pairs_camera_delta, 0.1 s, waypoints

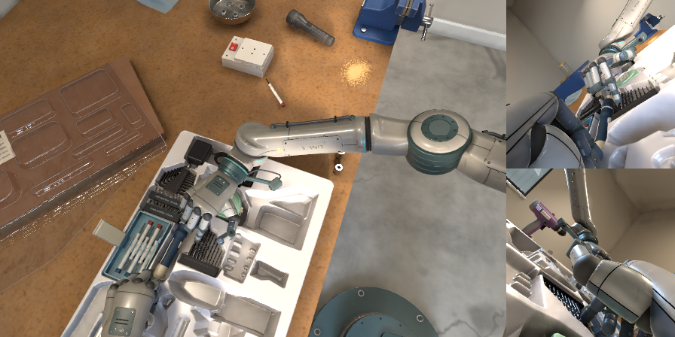R -112 138 682, -40 81 43, -44 24 -86, 0, tips 72 80 65, 17 52 120, 6 37 87, -8 32 78, -20 32 71. L -183 224 628, 5 -1 100, -10 99 2, 0, tips 22 -45 80, 19 -42 115, 6 -36 86, -9 -32 78, -20 -32 71. Camera 738, -2 -44 -90

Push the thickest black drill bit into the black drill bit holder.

R: position x=-5 y=+9 z=+14 rotation rx=+0.4 ry=+0.8 rz=-0.5 thumb thumb_x=+0 thumb_y=+0 thumb_z=+0 index index_x=+1 index_y=-3 index_z=-1 middle middle_x=+0 middle_y=+0 middle_z=+0 ring ring_x=+0 ring_y=+0 ring_z=+0 little little_x=+0 little_y=+0 little_z=+0 | L: position x=-1 y=+11 z=+20 rotation rx=-1.1 ry=+0.4 rz=-0.2 thumb thumb_x=+0 thumb_y=+0 thumb_z=+0 index index_x=+1 index_y=+3 index_z=-1 middle middle_x=+0 middle_y=+0 middle_z=+1 ring ring_x=+0 ring_y=+0 ring_z=+0 little little_x=+0 little_y=+0 little_z=+0
